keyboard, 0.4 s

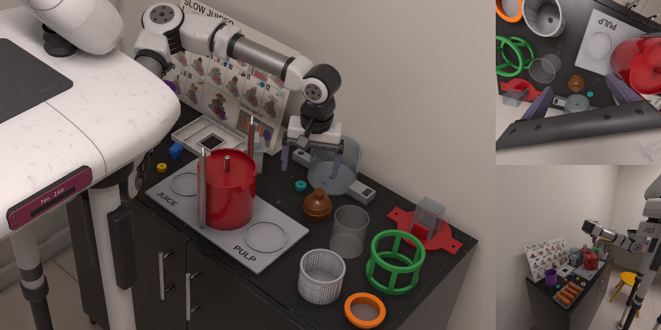R 186 1050 1200, 0 100 0, -99 0 17, 100. Base. Camera 1267, 3 66 75, 100 -5 0

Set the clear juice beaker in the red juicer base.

> d68 f52 s21 q5
